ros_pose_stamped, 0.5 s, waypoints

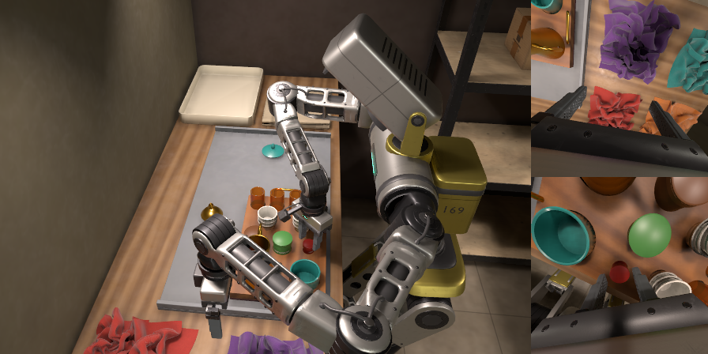R 245 -11 82, 0 0 -100, 71 -71 0, 45. L 420 340 252, 0 0 -100, 0 100 0, 110. Base. Camera 274 881 1063, 8 -76 -65, -99 -10 0
right_pose: {position: {x: 0.2448, y: -0.0112, z: 0.0820}, orientation: {x: 0.924, y: 0.382, z: 0.000, w: 0.001}}
right_gripper: {position: 0.0452}
left_pose: {position: {x: 0.4197, y: 0.3400, z: 0.2519}, orientation: {x: -0.001, y: 1.000, z: 0.000, w: 0.000}}
left_gripper: {position: 0.1100}
base: {forward: 0.0000, left: 0.0000, turn_left: 0.000}

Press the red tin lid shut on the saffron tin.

right_pose: {position: {x: 0.2448, y: -0.0110, z: 0.0853}, orientation: {x: 0.924, y: 0.382, z: 0.000, w: 0.000}}
right_gripper: {position: 0.0092}
left_pose: {position: {x: 0.4199, y: 0.3401, z: 0.2521}, orientation: {x: -0.001, y: 1.000, z: 0.000, w: 0.000}}
base: {forward: 0.0001, left: 0.0001, turn_left: 0.000}
